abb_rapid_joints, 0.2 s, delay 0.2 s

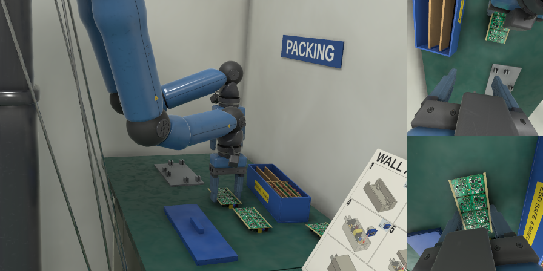R joints -33 11 80 0 -91 -55, 437 16 18, -1 0 -100, 100 -3 -1, 60. L joints -7 10 101 0 -111 -84, 488 164 129, 0 0 -100, -100 2 0, 78. Torso joints 706. Base. Camera -51 -1190 511, 31 92 -24, 95 -31 5
T_ROB_R: MoveAbsJ [-32.8,11.5,79.7,0.2,-91.4,-55.5], vmax, fine, tool0;
T_ROB_R: g_MoveTo 60.3;
T_ROB_L: MoveAbsJ [-7.3,10.4,101.1,0.0,-111.3,-83.8], vmax, fine, tool0;
T_ROB_L: g_MoveTo 78.3;
Set_torso [706.2];
Set_base [0.0,0.0,0.0];

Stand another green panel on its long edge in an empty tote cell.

T_ROB_R: MoveAbsJ [-33.0,9.1,85.5,-2.8,-92.2,-54.4], vmax, fine, tool0;
T_ROB_R: g_MoveTo 56.6;
T_ROB_L: MoveAbsJ [-17.2,24.0,89.1,-0.2,-113.1,-76.8], vmax, fine, tool0;
Set_base [0.0,0.1,0.0];
